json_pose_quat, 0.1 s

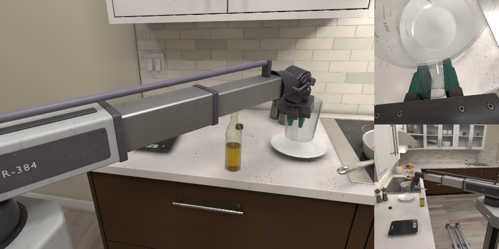R 724 -570 151, 43 -16 -89, -34 -94 1, 22. Base. Camera -173 -429 529, 88 24 -41, 25 -97 -4
{"arm": {"position": [0.724, -0.570, 0.151], "rotation": [0.044, 0.957, -0.168, 0.231], "gripper": 0.022}, "base": [0.000, 0.000, 0.000]}

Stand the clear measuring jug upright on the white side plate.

{"arm": {"position": [0.723, -0.569, 0.124], "rotation": [0.044, 0.957, -0.168, 0.232], "gripper": 0.000}}
